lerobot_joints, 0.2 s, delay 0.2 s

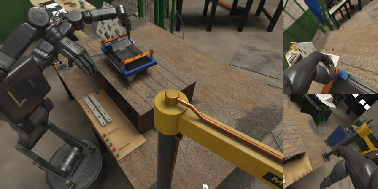R joints 130 3 -81 72 -90 100 -111, 431 71 638, -1 0 -100, 100 0 -1, 96, tips 15 -12 123, 21 106 124, 4 106 125, -13 107 122, -28 104 102. L joints -24 109 7 50 79 -76 74, 294 833 394, -1 0 -100, 25 -97 0, 18, tips 16 -30 125, 24 -64 125, 6 -63 125, -10 -41 57, -22 -42 51. Torso joints 381. Base. Camera 885 -399 1090, -27 63 -73, 94 33 -5
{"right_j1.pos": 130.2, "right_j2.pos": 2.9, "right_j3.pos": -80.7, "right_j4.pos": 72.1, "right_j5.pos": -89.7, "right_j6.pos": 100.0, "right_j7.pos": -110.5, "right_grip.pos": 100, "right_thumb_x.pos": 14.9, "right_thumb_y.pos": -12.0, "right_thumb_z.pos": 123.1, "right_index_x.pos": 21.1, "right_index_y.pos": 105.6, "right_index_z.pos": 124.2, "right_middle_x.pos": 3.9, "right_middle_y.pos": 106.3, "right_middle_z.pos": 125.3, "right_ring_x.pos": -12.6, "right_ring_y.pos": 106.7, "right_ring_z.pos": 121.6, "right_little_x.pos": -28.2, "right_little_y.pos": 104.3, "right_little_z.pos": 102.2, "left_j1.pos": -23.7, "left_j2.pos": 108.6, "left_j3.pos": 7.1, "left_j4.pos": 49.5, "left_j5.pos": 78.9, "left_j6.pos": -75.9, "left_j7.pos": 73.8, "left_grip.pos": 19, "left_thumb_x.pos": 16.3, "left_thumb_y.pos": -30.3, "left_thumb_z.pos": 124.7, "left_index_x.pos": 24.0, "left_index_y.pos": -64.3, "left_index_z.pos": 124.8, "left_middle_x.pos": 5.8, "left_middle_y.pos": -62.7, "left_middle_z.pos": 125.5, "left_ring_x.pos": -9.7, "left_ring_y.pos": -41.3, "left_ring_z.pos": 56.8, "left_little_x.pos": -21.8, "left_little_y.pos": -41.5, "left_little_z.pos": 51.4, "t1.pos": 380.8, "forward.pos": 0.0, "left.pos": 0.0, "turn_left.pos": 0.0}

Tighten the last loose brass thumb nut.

{"right_j1.pos": 130.2, "right_j2.pos": 3.0, "right_j3.pos": -80.7, "right_j4.pos": 72.2, "right_j5.pos": -89.7, "right_j6.pos": 100.0, "right_j7.pos": -110.5, "right_grip.pos": 100, "right_thumb_x.pos": 14.9, "right_thumb_y.pos": -12.0, "right_thumb_z.pos": 123.1, "right_index_x.pos": 21.1, "right_index_y.pos": 105.6, "right_index_z.pos": 124.3, "right_middle_x.pos": 3.9, "right_middle_y.pos": 106.3, "right_middle_z.pos": 125.3, "right_ring_x.pos": -12.6, "right_ring_y.pos": 106.7, "right_ring_z.pos": 121.6, "right_little_x.pos": -28.2, "right_little_y.pos": 104.3, "right_little_z.pos": 102.2, "left_j1.pos": -5.9, "left_j2.pos": 102.4, "left_j3.pos": 0.9, "left_j4.pos": 55.4, "left_j5.pos": 71.7, "left_j6.pos": -72.9, "left_j7.pos": 59.7, "left_grip.pos": 4, "left_thumb_x.pos": 16.7, "left_thumb_y.pos": -51.4, "left_thumb_z.pos": 117.7, "left_index_x.pos": 22.0, "left_index_y.pos": -56.2, "left_index_z.pos": 122.8, "left_middle_x.pos": 5.5, "left_middle_y.pos": -52.5, "left_middle_z.pos": 121.5, "left_ring_x.pos": -10.7, "left_ring_y.pos": -42.3, "left_ring_z.pos": 55.8, "left_little_x.pos": -21.6, "left_little_y.pos": -42.1, "left_little_z.pos": 51.1, "t1.pos": 380.9, "forward.pos": 0.0, "left.pos": -0.2, "turn_left.pos": 0.0}
